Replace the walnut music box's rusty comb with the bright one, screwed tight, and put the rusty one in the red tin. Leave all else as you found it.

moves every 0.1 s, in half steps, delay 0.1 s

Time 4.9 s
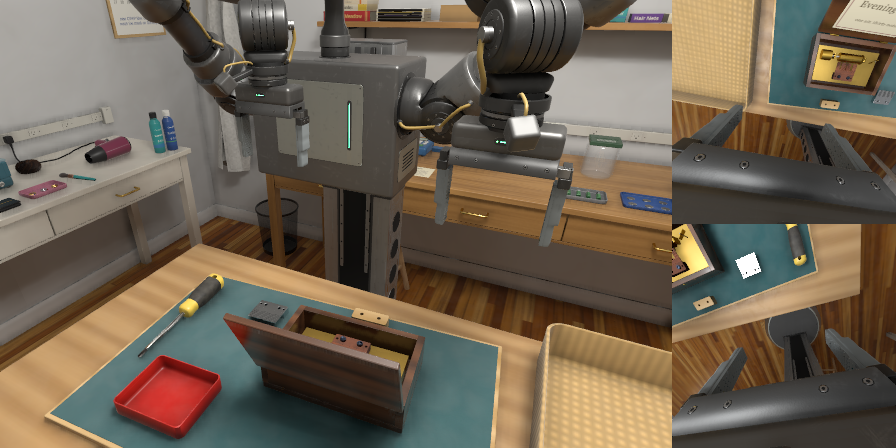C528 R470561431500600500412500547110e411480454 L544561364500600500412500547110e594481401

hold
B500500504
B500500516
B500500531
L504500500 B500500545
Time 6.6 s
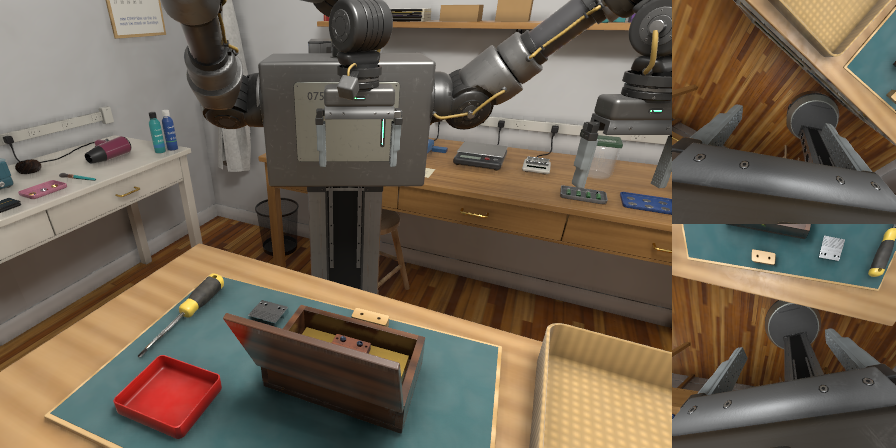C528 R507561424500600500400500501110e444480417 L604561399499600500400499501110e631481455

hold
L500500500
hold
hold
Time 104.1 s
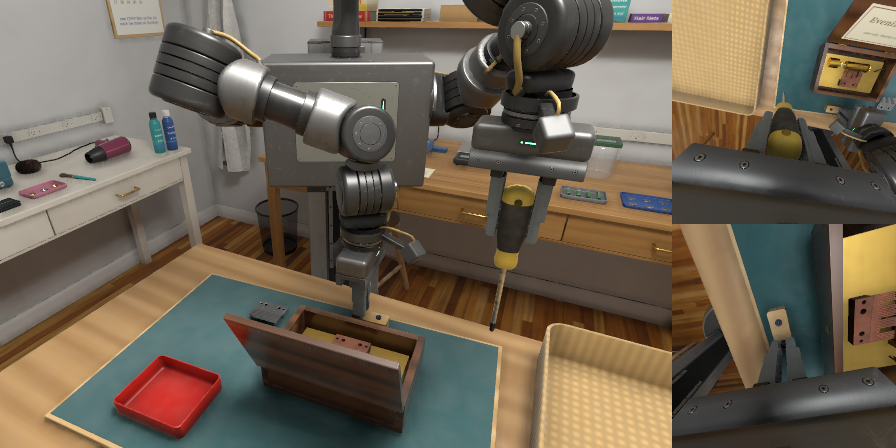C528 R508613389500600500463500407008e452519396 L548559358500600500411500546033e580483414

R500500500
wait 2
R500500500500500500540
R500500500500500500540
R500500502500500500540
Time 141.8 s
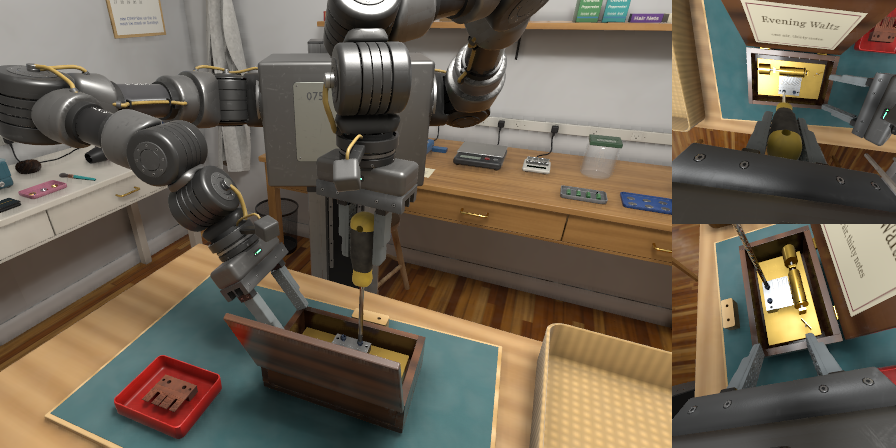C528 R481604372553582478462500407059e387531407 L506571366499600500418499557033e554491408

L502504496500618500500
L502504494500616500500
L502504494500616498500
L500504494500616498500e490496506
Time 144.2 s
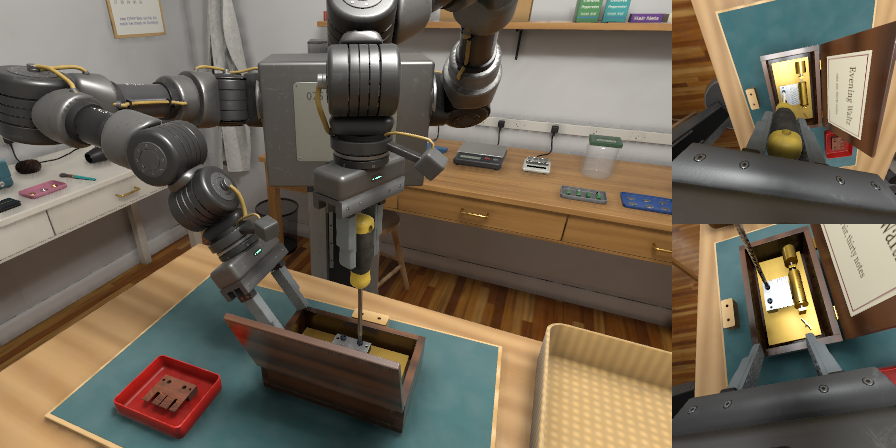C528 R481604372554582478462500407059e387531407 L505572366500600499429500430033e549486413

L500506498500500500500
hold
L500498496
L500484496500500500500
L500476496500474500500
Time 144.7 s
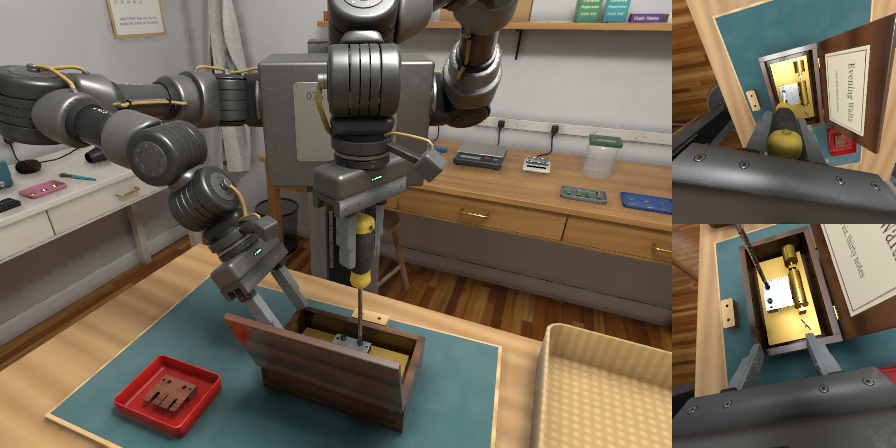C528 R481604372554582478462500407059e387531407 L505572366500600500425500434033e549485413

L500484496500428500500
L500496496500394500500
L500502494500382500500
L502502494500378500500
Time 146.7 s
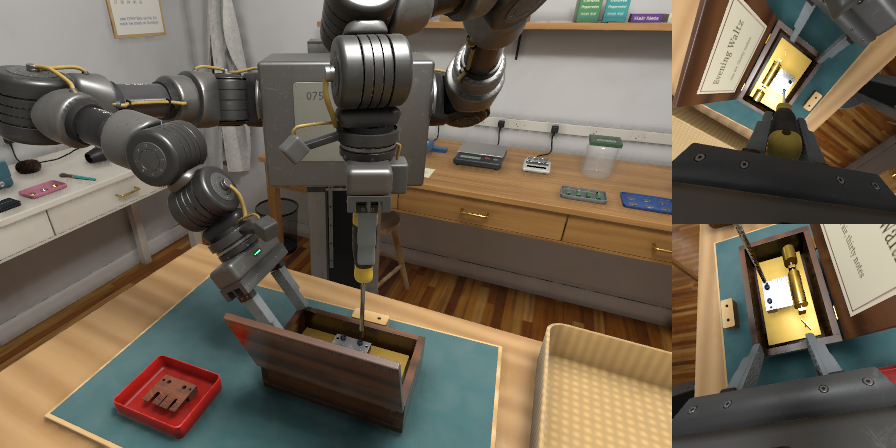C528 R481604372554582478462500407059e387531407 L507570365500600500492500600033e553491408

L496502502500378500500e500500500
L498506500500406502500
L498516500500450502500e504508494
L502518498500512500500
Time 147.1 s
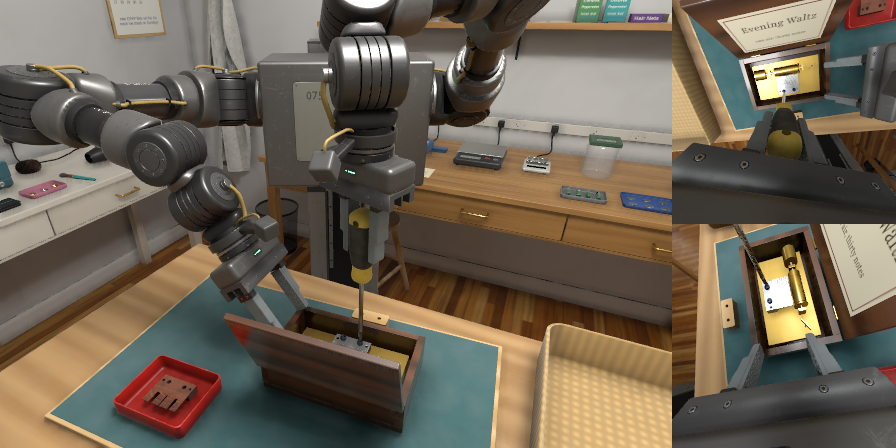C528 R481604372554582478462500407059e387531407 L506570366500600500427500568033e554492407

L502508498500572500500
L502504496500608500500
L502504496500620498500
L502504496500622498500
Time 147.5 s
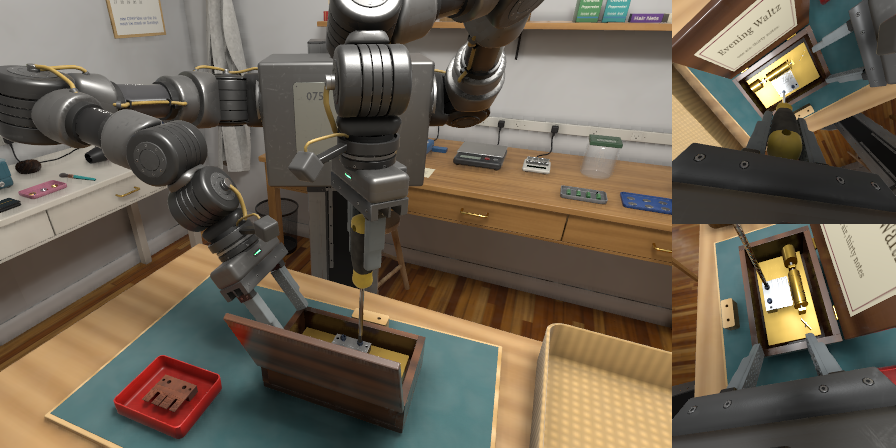C528 R481604372554582478462500407059e387531407 L506572366499600500471500596033e554491409

L502504494500620498500
L502504494500622498500
L500504494500622498500e488490510
L500504494500620498500e492498502
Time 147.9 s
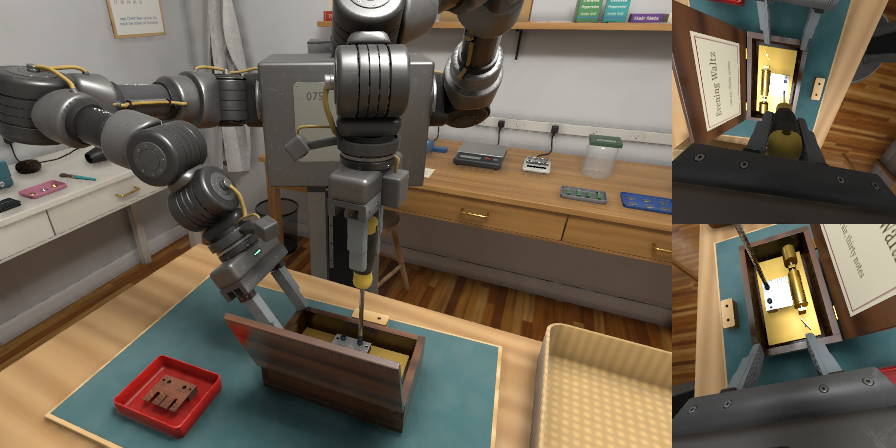C528 R481604372554582478462500407059e387531407 L506572365500600500556500583033e551487412

L500504494500620500500e496500500
L498504496500622500500e496502498
L498504496500622500500e496504498
L496504496500622500500e496504498
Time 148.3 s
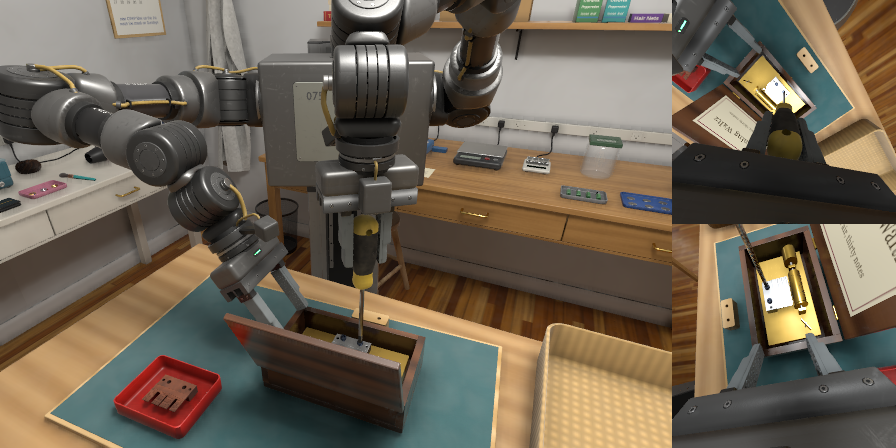C528 R481604372554582478462500407059e387531407 L506572364500600500599500510033e550486412

L496504498500620500500e496502500
L496504498500620500500e496502500
L496504498500622500500e498502500
L498504500500620500500e500502498
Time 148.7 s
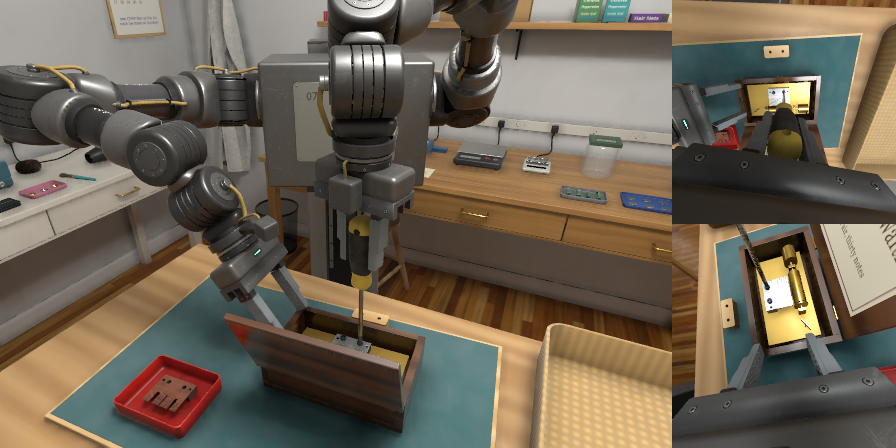C528 R481604372554582478462500407059e387531407 L505572364500600500571500430033e549487413

L498504500500620500500e502500498
L498504500500622500500e502500498
L498506502500622500500e502502500
L500506502500622500500e500498504
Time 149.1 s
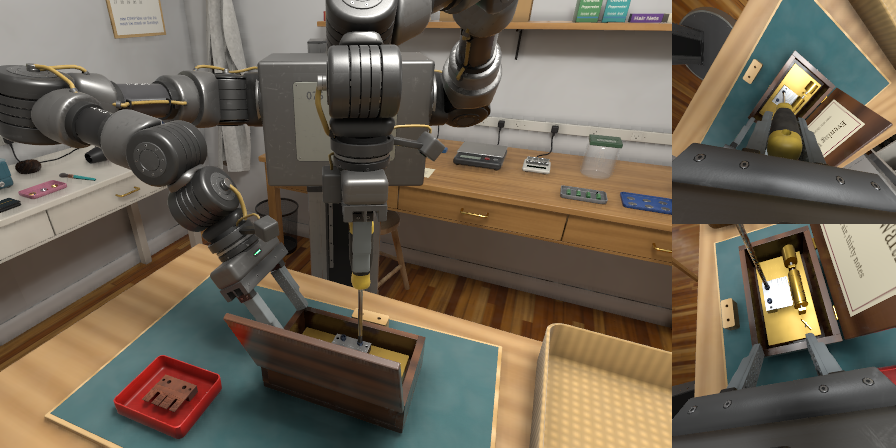C528 R481604372554582478462500407059e387531407 L505572365500600500492500400033e549486412

L500506502500622500500e502498502
L500506500500596500500
L500506498500550500500
hold
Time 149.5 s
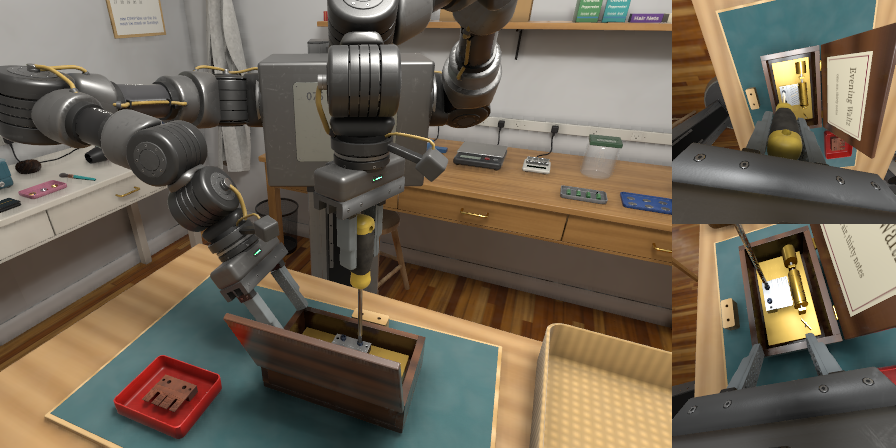C528 R481604372554582478462500407059e387531407 L505572366500600500427500432033e549486413

hold
hold
L500490498
L502478498500492500500
L500480496500452500500
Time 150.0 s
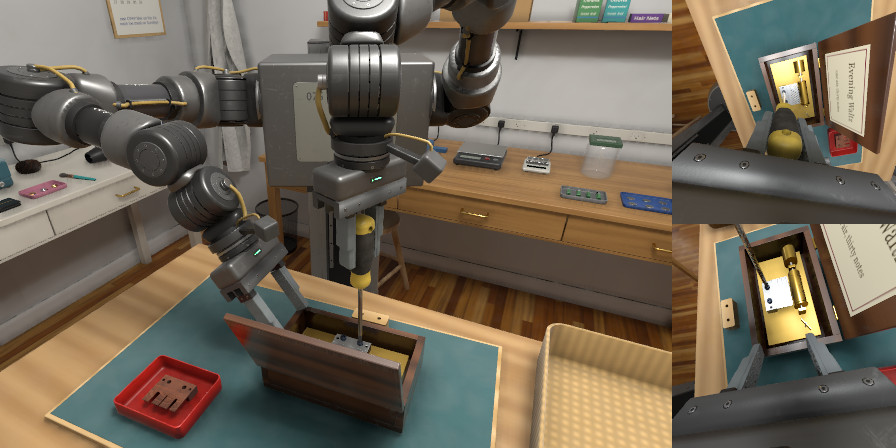C528 R481604372554582478462500407059e387531407 L505571366500600500425500434033e549485414

L500492496500406500500
L500500496500384500500
L502500494500378500500
L502500496500380500500
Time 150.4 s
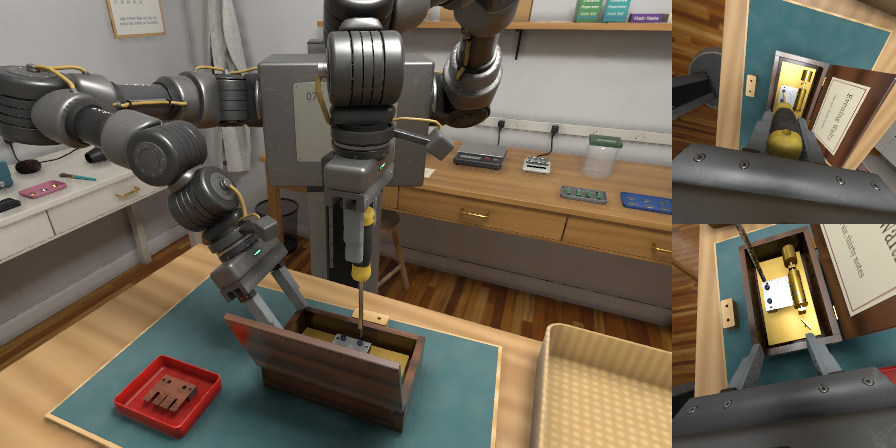C528 R481604372554582478462500407059e387531407 L505569365500600500472500404033e550487412

L502500496500380500500
L502502496500380500500e506518486
L502502498500380500500e504508494
L502500498498380500500e504500498
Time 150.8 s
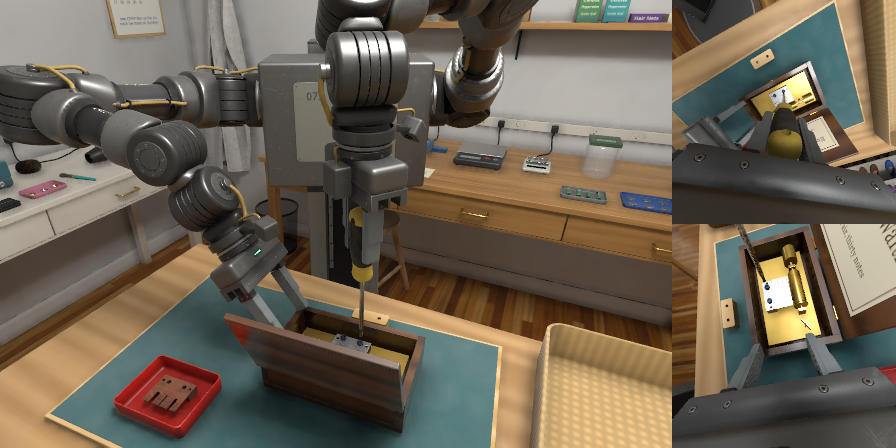C528 R481604372553582478462500407059e387531407 L505569364500600500555500417033e551492408

L504502498500378500500e504498500
L504502500500378500500e504498502
L504502500500380500500e504502500
L502500500500380500500e504500500
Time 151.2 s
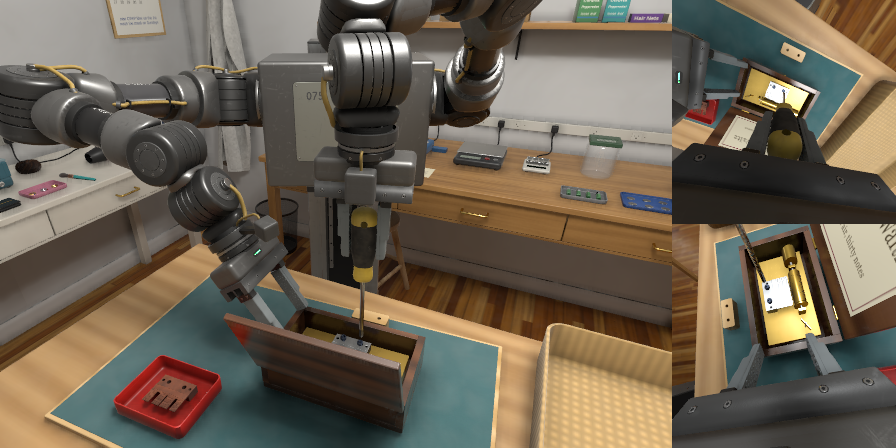C528 R481604372554582478462500407059e387531407 L506569364500600500599500490033e552492408

L502502500500378500500e504498500
L502502502500378500500e504498500
L502502502500378500500e504500500
L500502502500380500500e504502498
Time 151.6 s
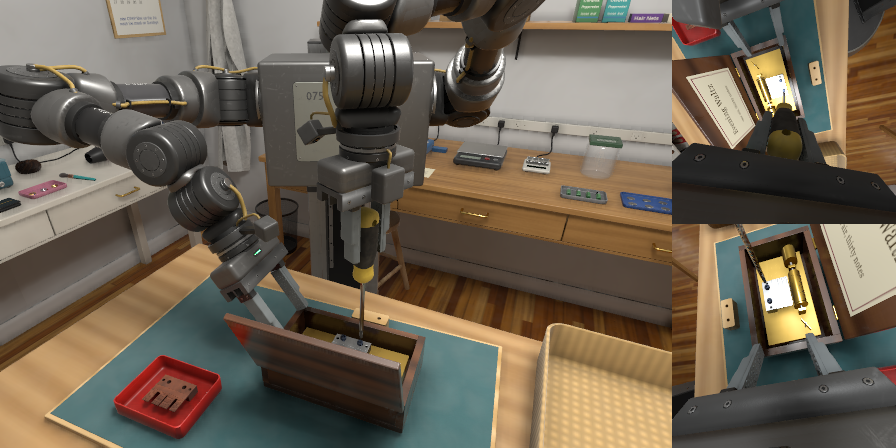C528 R481604372554582478462500407059e387531407 L506569365500600500579500562033e553491408

L500502502500380500500e502500500
L498502502500378500500e502498502
L498502502500380500500e502502500
L498502502500378500500e500502500
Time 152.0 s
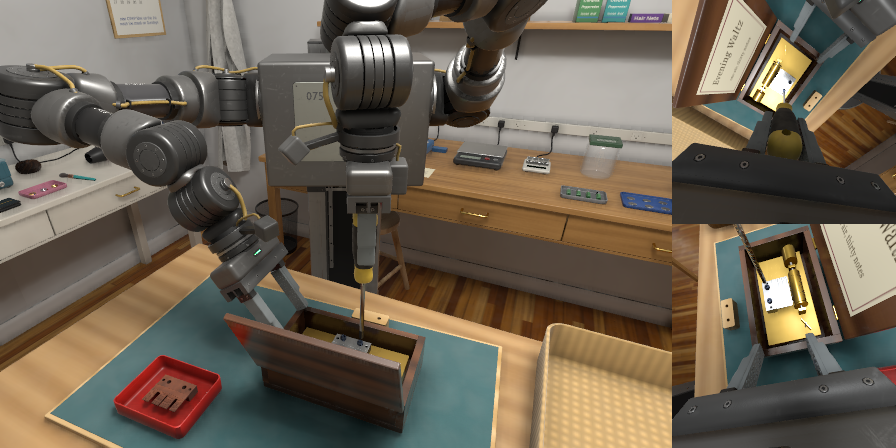C528 R481604372554582478462500407059e387531407 L507570365500600500503500600033e553492408

L498504500500388500500e500500500
L498510500500428500500
L500518500500480500500
L502514498500542500500
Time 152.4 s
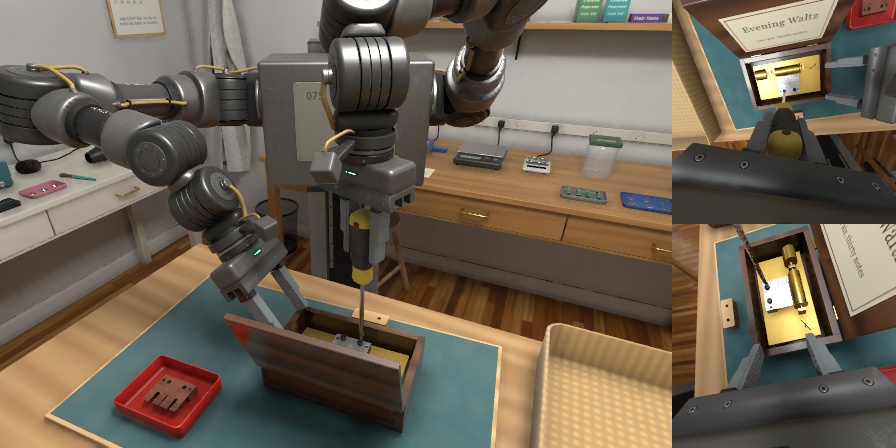C528 R481604372554582478462500407059e387531407 L506571366500600500427500568033e553492407

L504506496500592500500
L502504496500616500500
L502504496500620500500
L500504496500624498500e485476523
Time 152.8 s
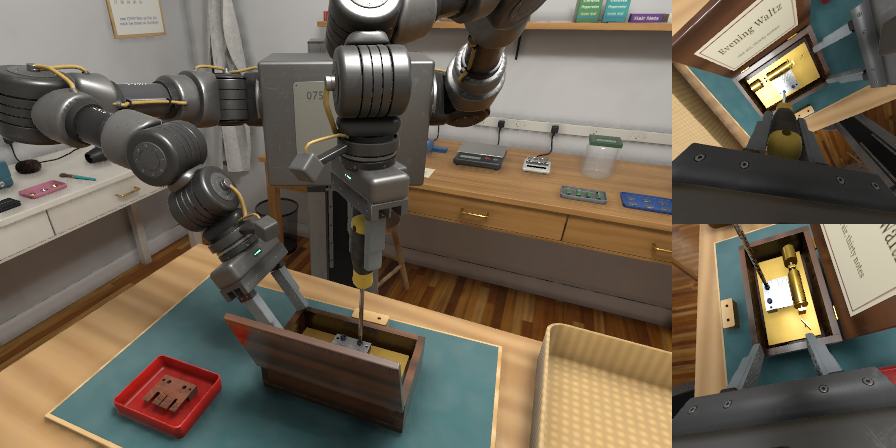C528 R481604372553582478462500407059e387531407 L506572366500600500460500592033e554491408

L500504494500622498500
L500504494500622498500
L500504494500620498500e492498504
L500504496500620498500e498506496
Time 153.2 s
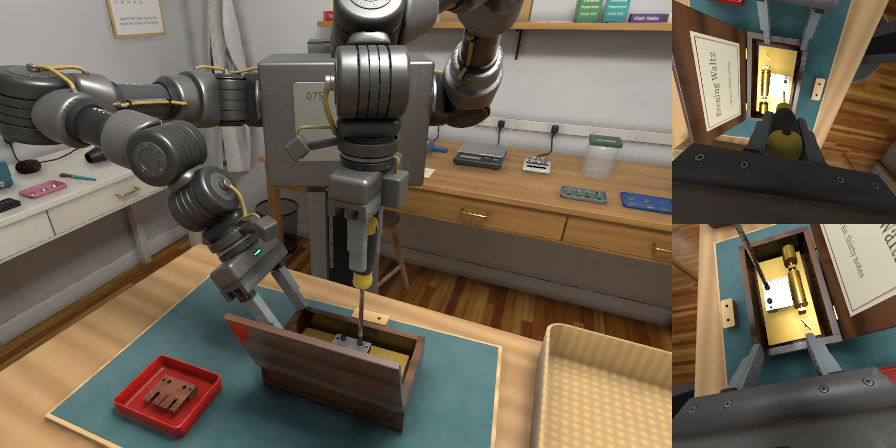C528 R481604372554582478462500407059e387531407 L506572365500600500555500583033e551486412

L500504496500622500500e498506496
L500504496500620500500e496502498
L498504496500622500500e494502500
L496504496500620498500e494502500
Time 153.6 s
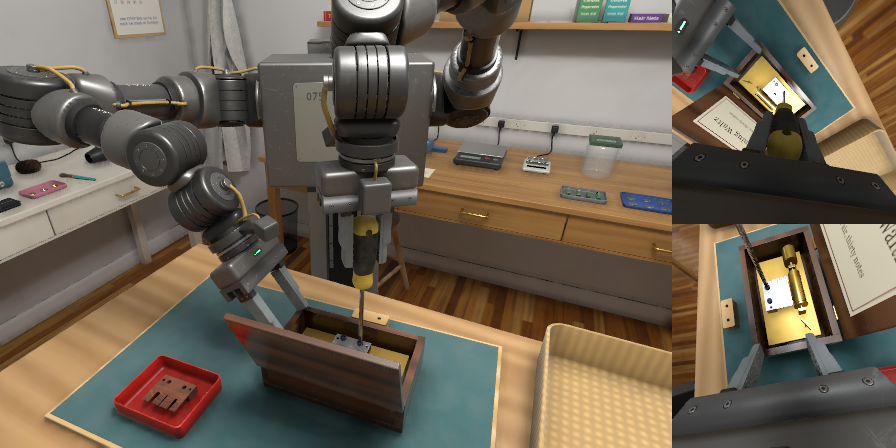C528 R481604372554582478462500407059e387531407 L506572364500600500598500521033e551487412

L496504498500622498500e494502500
L498504498500622500500e498500498
L498504500500620500500e500502498
L498504500500620500500e500502498
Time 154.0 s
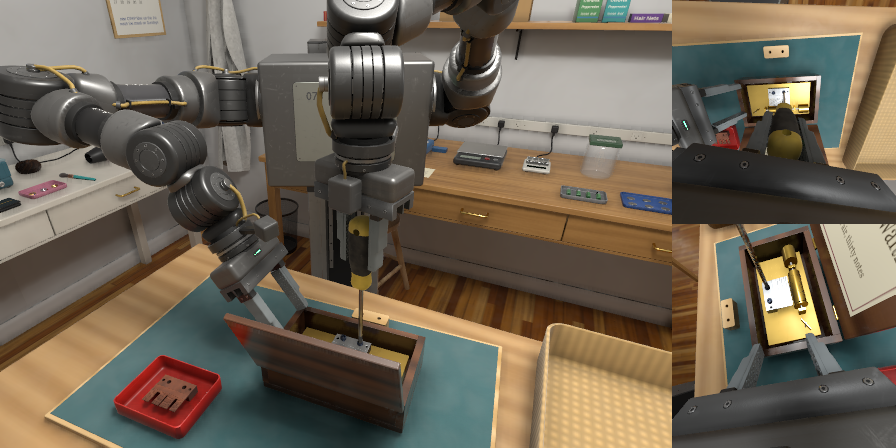C528 R481604372554582478462500407059e387531407 L505572364500600500571500430033e549487412

L498506500500622500500
L498506500500622500500e498498502
L498506502500622500500e502502500
L500506502500620500500e504502498
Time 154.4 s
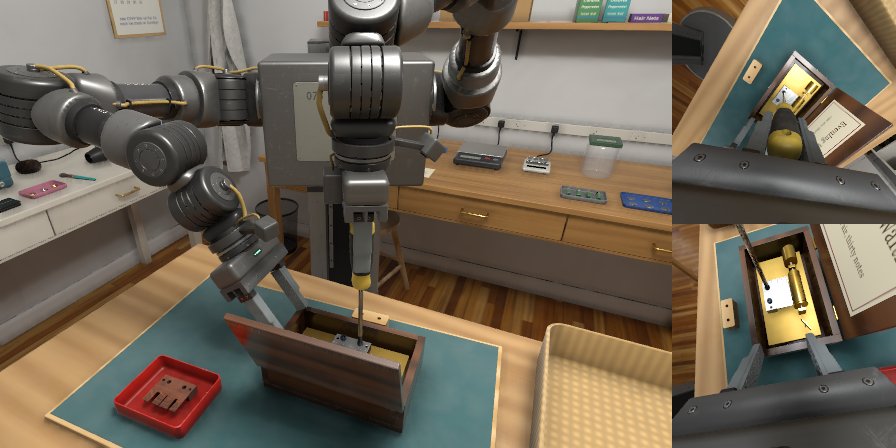C528 R481604372554582478462500407059e387531407 L505572365500600500503500400033e549486413

L502506500500612500500e504500500
L500506500500572500500
L500506498500528500500
hold
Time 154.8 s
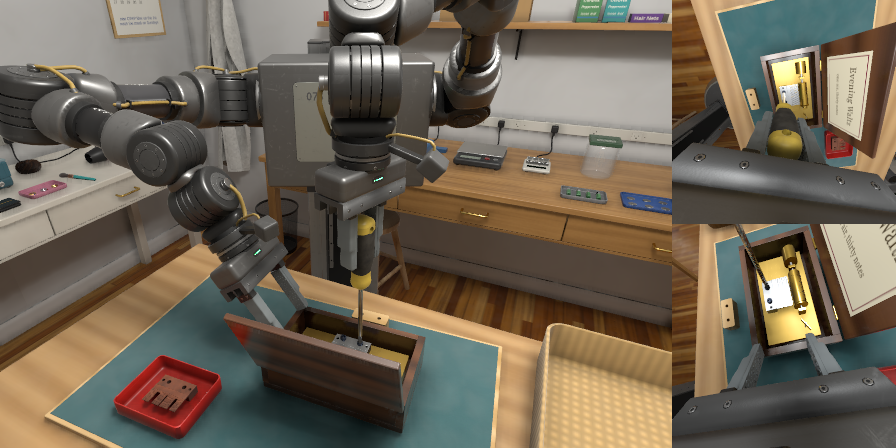C528 R481604372554582478462500407059e387531407 L505572366500600500427500432033e550486413

hold
L500490498
L500478498500492500500
L500478496500452500500
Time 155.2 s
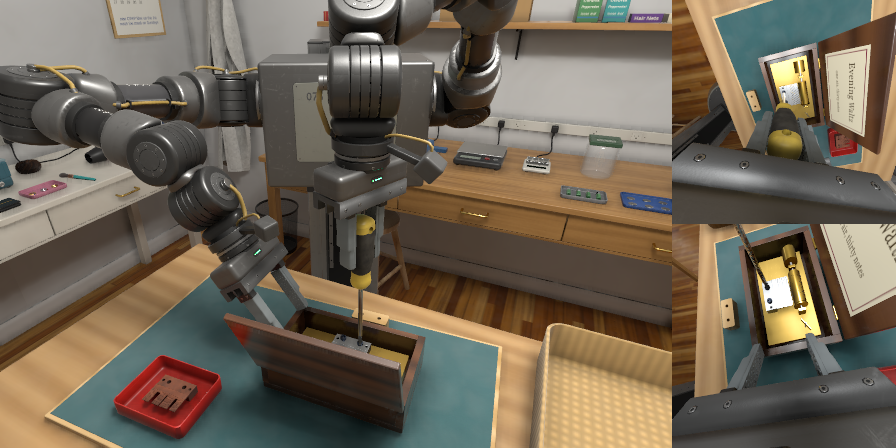C528 R481604372554582478462500407059e387531407 L505572366500600500425500434033e549485414

L500492496500406500500
L500500496500382500500
L502502494500378500500
L502502496500380500500
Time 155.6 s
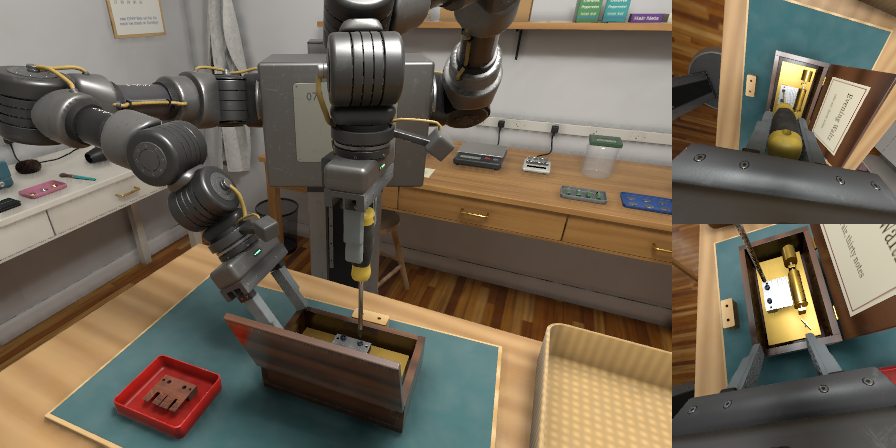C528 R481604372554582478462500407059e387531407 L505569365500600500472500404033e550487412

L502500496500380500500
L502500498500380500500e506516486
L502502498500380500500e502504496
L502502498500378500500e502498502
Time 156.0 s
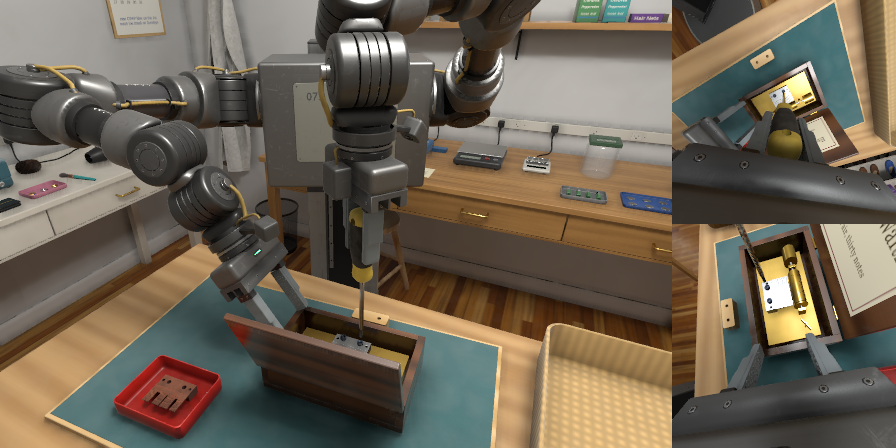C528 R481604372553582478462500407059e387531407 L505569365500600500555500416033e552492408

L502500498500378500500e502500500
L504500498500380500500e504500498
L504502500500380500500e504500500
L504502500500380500500e504498502
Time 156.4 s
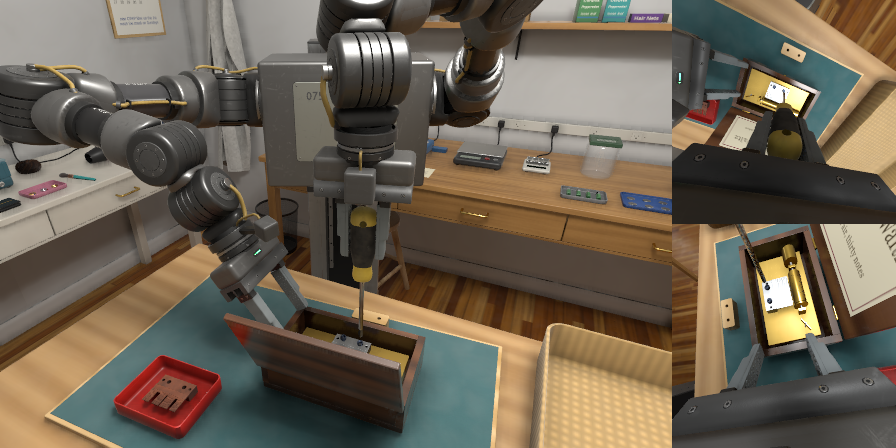C528 R481604372554582478462500407059e387531407 L506569364500600500599500490033e552492408

L502502500500380500500e504498500
L502502502500378500500e504498500
L500502502500378500500e504502498
L500502502500378500500e502502500
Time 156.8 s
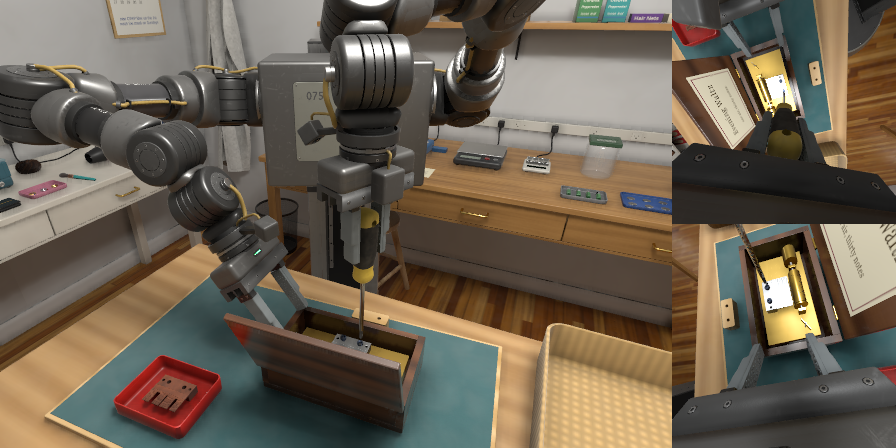C528 R481604372554582478462500407059e387531407 L506570365500600500572500570033e553492408

L500502502500380500500e500498502
L500502502500378500500e500500500
L498502502500378500500e500500498
L496502502500378500500e500502498
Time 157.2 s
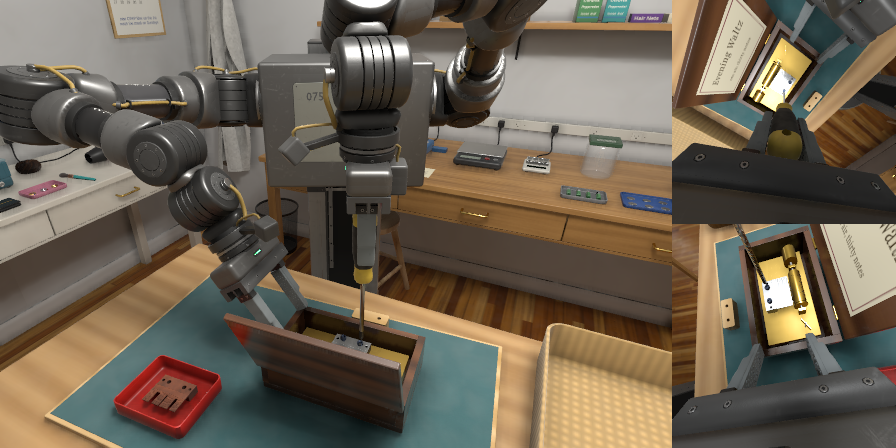C528 R481604372554582478462500407059e387531407 L506570365500600500492500600033e553492408

L496504500500388500500
L498512500500428500500
L500518498500480500500
L502512498500544500500
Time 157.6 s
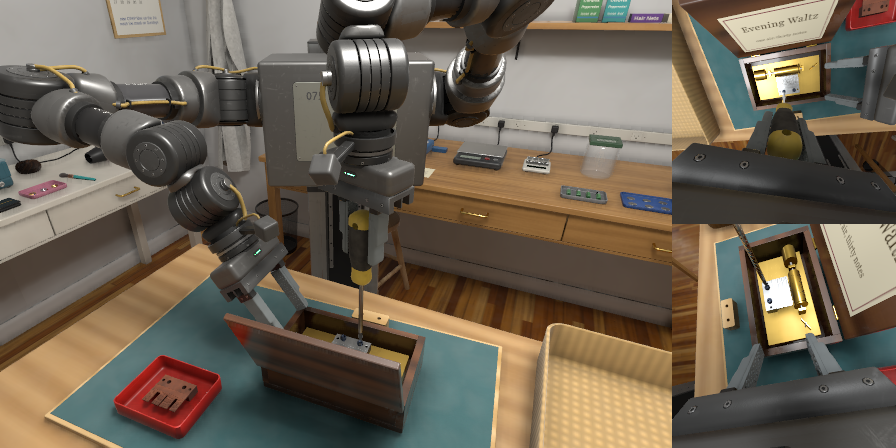C528 R481604372554582478462500407059e387531407 L506571366500600500426500568033e554494406

L502504498500592500500
L502504498500616500500
L502504496502622500500
L502504496502624498500e487476520
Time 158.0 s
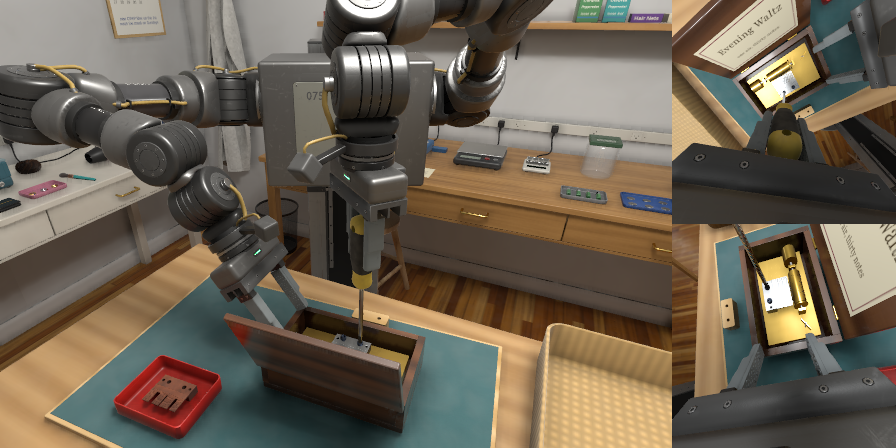C528 R481604372554582478462500407059e387531407 L506572366500600500460500592033e554492407

L502504496500622498500
L500504496500620498500
L500504496500620498500
L500504496500622498500e490494506
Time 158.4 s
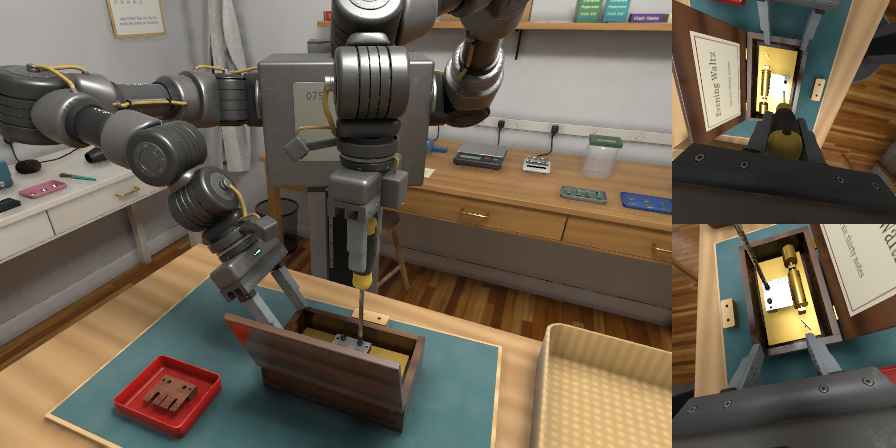C528 R481604372554582478462500407059e387531407 L506572365499600500555500584033e552488411

L500504496500622498500e496502500
L500504494500620500500e496504498
L498504496500620500500e496502500
L498504496500620500500e496502500
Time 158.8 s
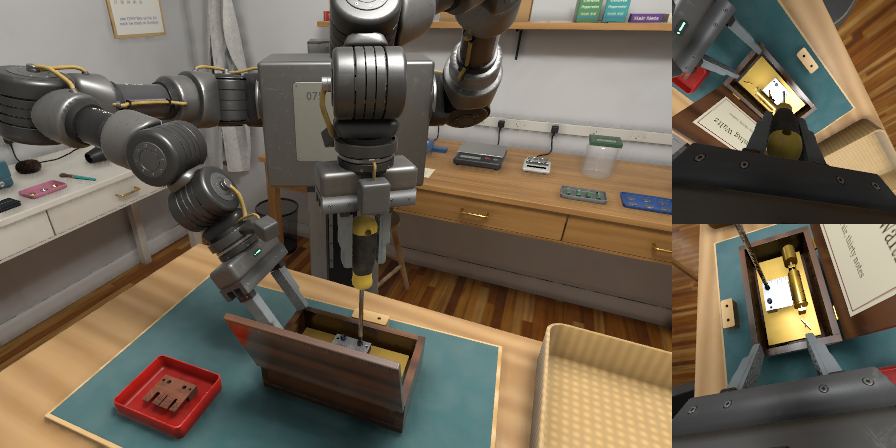C528 R481604372554582478462500407059e387531407 L506572365500600500598500521033e550487412

L498504498500622500500e496502498
L498504498500622500500e498502498
L498504500500622500500e498500500
L498504500500620500500e498500500
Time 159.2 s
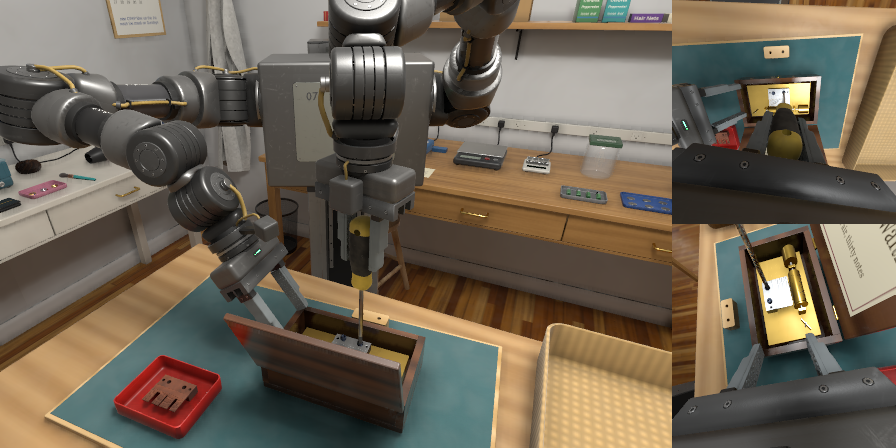C528 R481604372554582478462500407059e387531407 L505572364500600500579500438033e550487412

L498504500500622500500e498500500
L498506500500620500500e500500500
L498506502500622500500e500500500
L500506502500622500500e502500498
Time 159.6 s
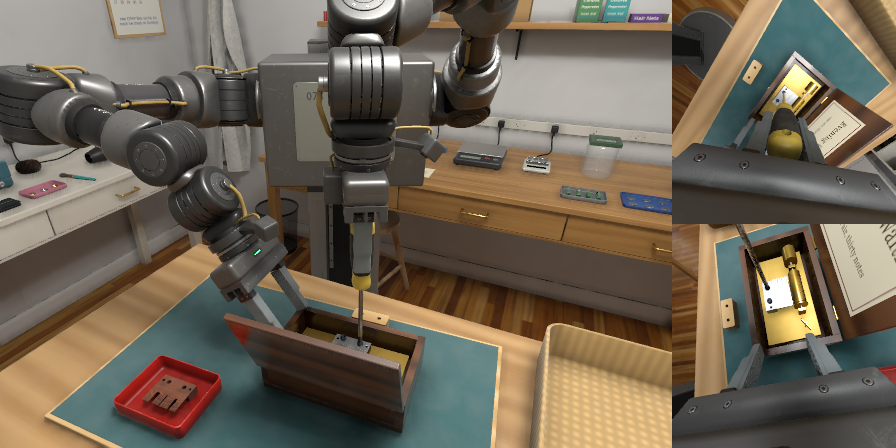C528 R481604372554582478462500407059e387531407 L505572365500600500492500400033e549486413

L500506500500614500500e502500500
L500506500502572500500
L500506498500528500500
hold
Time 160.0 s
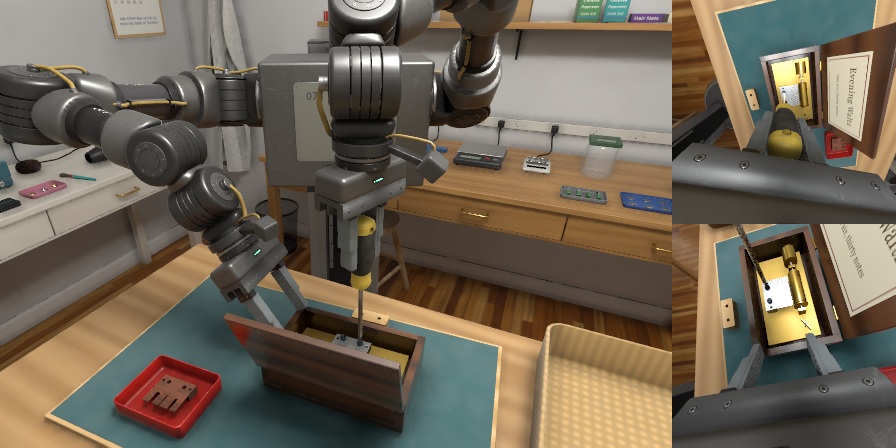C528 R481604372554582478462500407059e387531407 L505572365500600500427500432033e549486413

hold
L500490498
L500478496500492500500
L500478496500452500500
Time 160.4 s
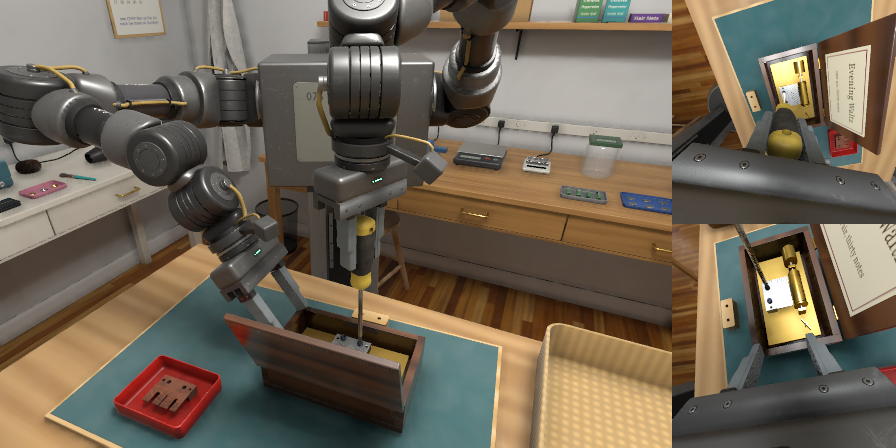C528 R481604372554582478462500407059e387531407 L505572366500600500425500434033e549485414

L500492498500406500500
L500500496500384500500
L502502494500380500500
L502502496500378500500
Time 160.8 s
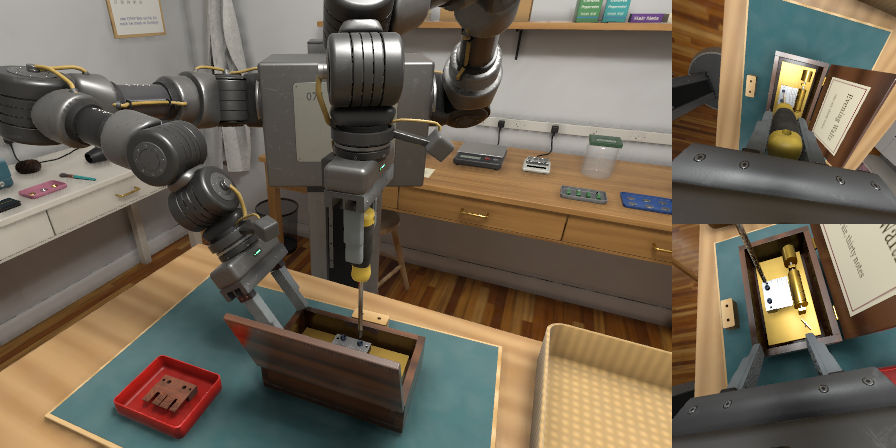C528 R481604372554582478462500407059e387531407 L505569365500600500471500404033e550487412

L502500498500380500500
L502500498500380500500e508514488
L502502498500380500500e504504496
L502502498498378500500e502498500
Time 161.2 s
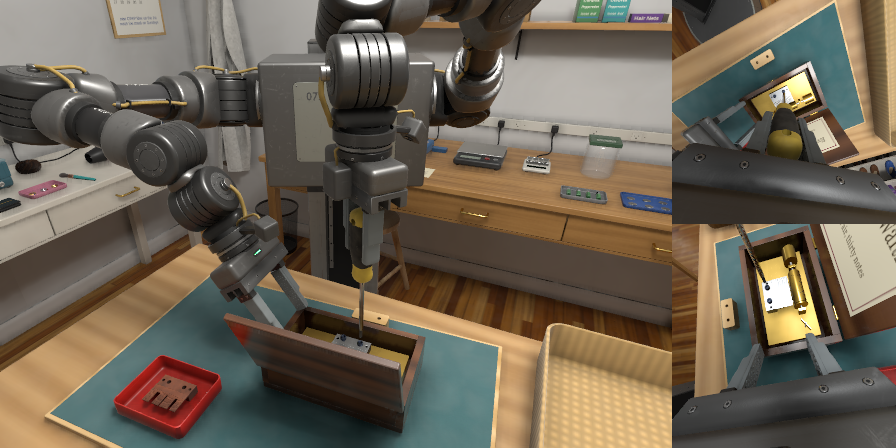C528 R481604372553582478462500407059e387531407 L505569365500600500555500417033e552492408

L502502500498380500500e504502500
L504500500500378500500e504502500
L504502500500380500500e502500500
L502502500500378500500e502498500
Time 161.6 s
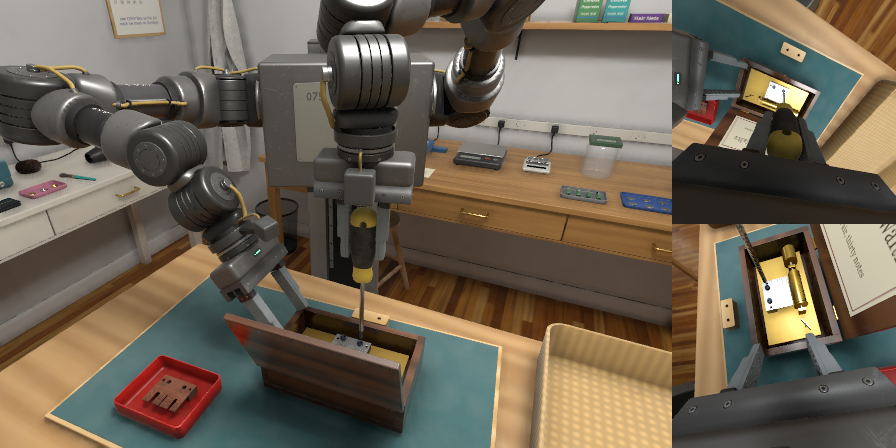C528 R481604372554582478462500407059e387531407 L506569365500600500599500490033e552492408

L500502500500380500500e504498502
L500502502500380500500e502498502
L502500502500378500500e504500500
L500500502500378500500e506502500
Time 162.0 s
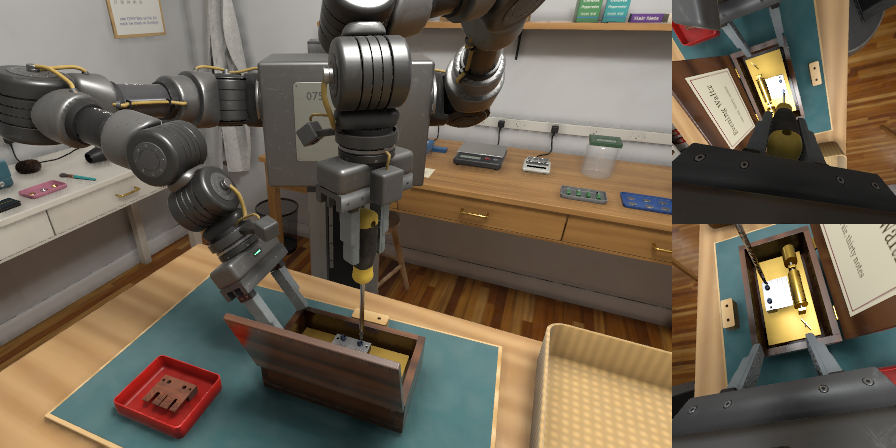C528 R481604372554582478462500407059e387531407 L506570365500600500571500570033e553492408

L500502500500380502500e504500500
L498504500500380500500e502500500
L498502500500380500500e500500500
L498502502500378500500e500502498
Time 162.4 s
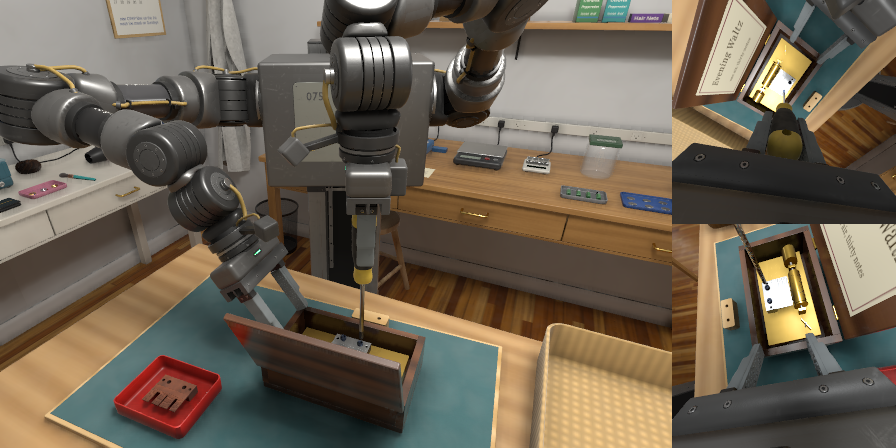C528 R481604372553582478462500407059e387531407 L506570365500600500492500600033e553492408

L498504500500388500500
L500512500500428500500
L500518498500480500500
L502512498500544500500
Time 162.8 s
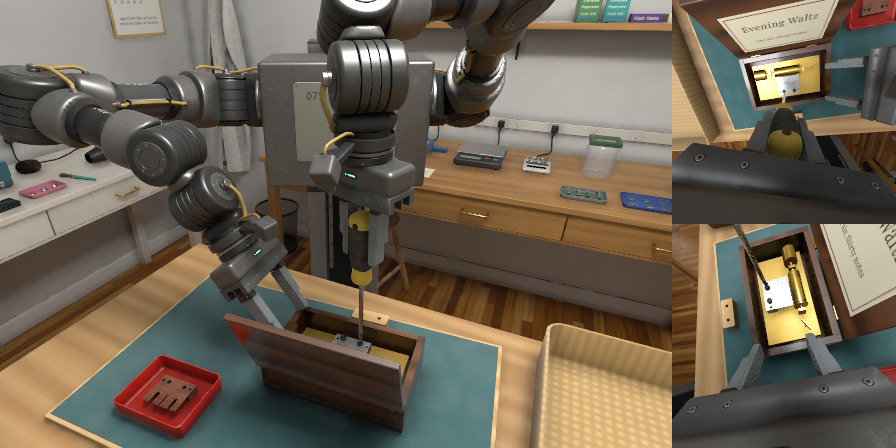C528 R481604372554582478462500407059e387531407 L506571366500600500427500568033e554494406

L502506498500592500500
L502504498500618500500
L502504498500622498500
L500504496502622498500e485476521
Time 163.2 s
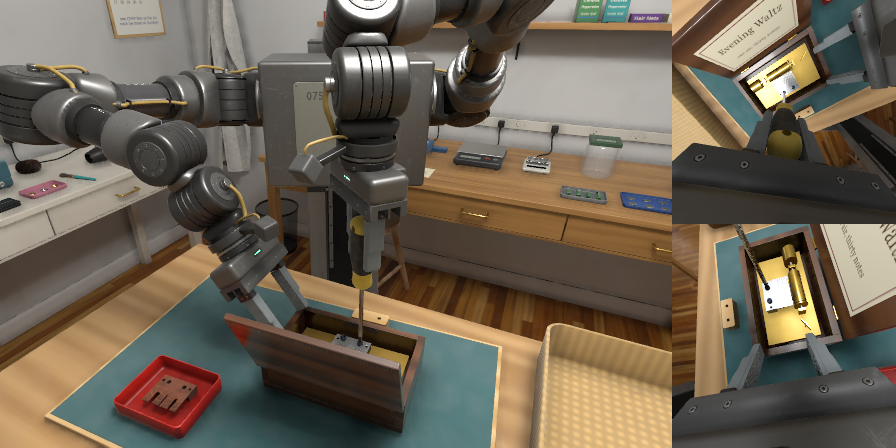C528 R481604372554582478462500407059e387531407 L506572366500600500460500592032e554492407

L500504496502622498500
L502504496500624498500
L502504496500620498500
L500504496500620498500e492494508
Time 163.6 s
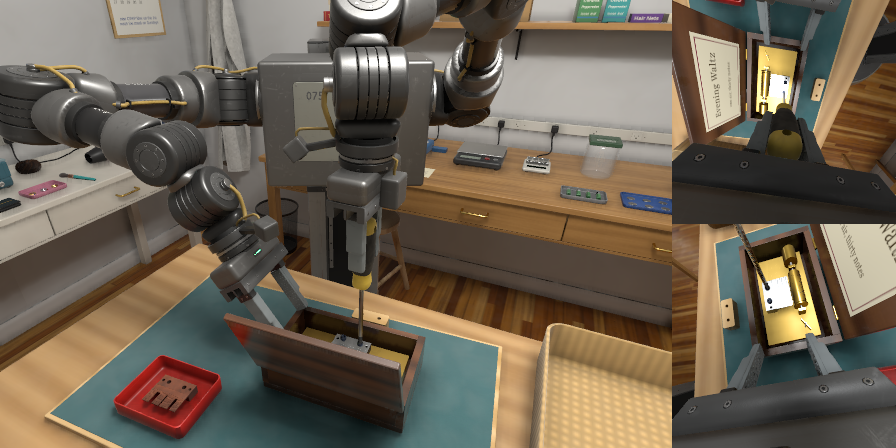C528 R481604372554582478462500407059e387531407 L506572365500600500555500583032e552488411

L500504496500622498500e496502500
L500504496500622498500e498504498
L500506496500620500500e498502498
L500506496500622500500e496500502
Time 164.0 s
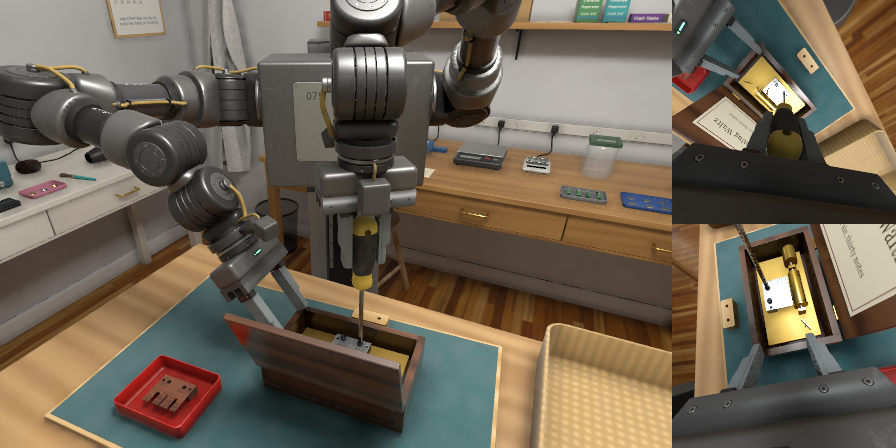C528 R481604372554582478462500407059e387531407 L506572365500600500599500511032e550487412

L498506498500622500500e496500502
L498506498500620498500e496502500
L498506498500622498500e498502498
L498506498500622500500e500502498
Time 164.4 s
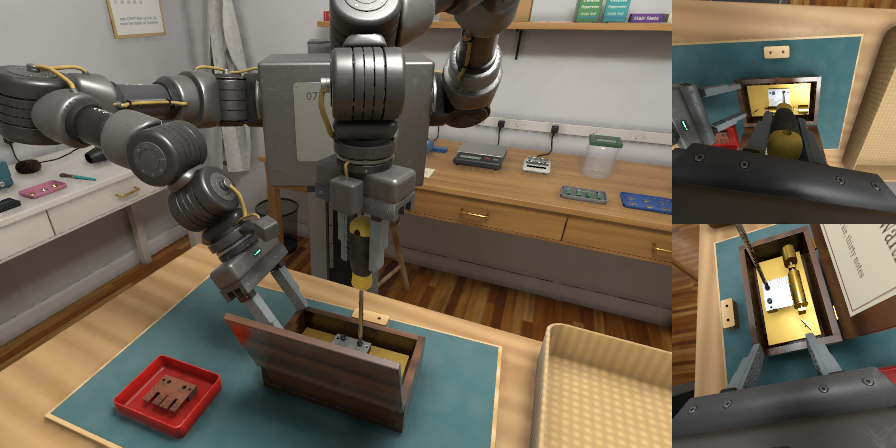C528 R481604372554582478462500407059e387531407 L505572365500600500572500430032e550487412

L498506500500620500500e500502500
L498506500500620500500e502502500
L500506500500620500500e502500500
L500506500500622500500e504500498
